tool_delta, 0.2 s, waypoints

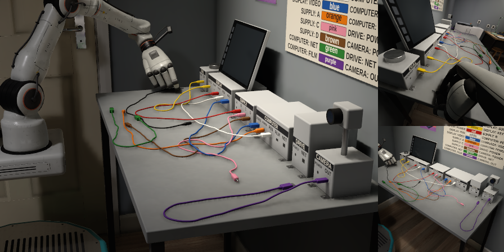R -56 524 2102, 41 91 10, 20 2 -98, 6, tips 24 47 155, 25 87 157, 9 62 105, -14 57 93, -30 56 84. Base. Camera 1327, 0 31 95, 100 1 0

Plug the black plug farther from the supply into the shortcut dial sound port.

R494500507500500500499t501500500i500500500m500500499r500500500l500500500 B500500500
